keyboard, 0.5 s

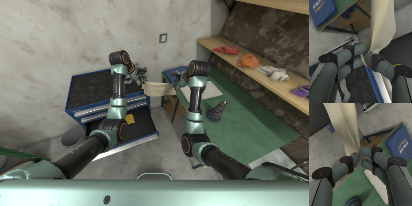R 134 443 499, -22 82 53, 25 -47 84, 0, tips 0 -8 146, 12 7 147, -12 8 146. L -72 442 543, 37 84 40, -10 47 -88, 0, tips 0 13 144, 12 0 146, -12 0 145. Base. Head 0 52. Camera 1621, 0 78 62, 100 0 0

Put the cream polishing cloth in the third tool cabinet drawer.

B -47 -32 13.4
